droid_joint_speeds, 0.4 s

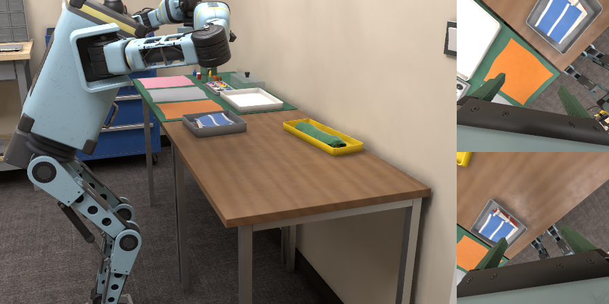R joints 126 41 -79 121 -76 100 -67, 405 -154 1024, 0 1 -100, -52 -86 -1, 109. L joints 120 51 -72 116 -79 104 4, 441 225 1026, 1 -4 -100, -89 -45 1, 108. Torso joints 391. Base. Camera -54 -1864 1381, 27 90 -34, 96 -30 -1

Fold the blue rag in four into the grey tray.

[0.00, 0.14, 0.03, 0.05, 0.01, 0.04, 0.04, 0.01, 0.00, 0.00, 0.01, 0.01, 0.01, 0.02, -0.06, 0.02, 0.000, 0.000, 0.000, 0.000]
